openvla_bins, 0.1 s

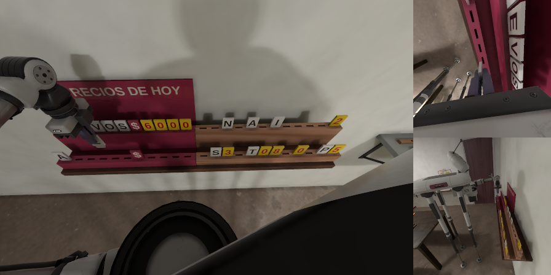R -367 4 502, 2 61 79, -2 -79 61, 5. Base. Head -23 52. Camera 1429, 0 -61 -79

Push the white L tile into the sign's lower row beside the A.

109 130 129 128 128 128 0 128 128 128 128 128
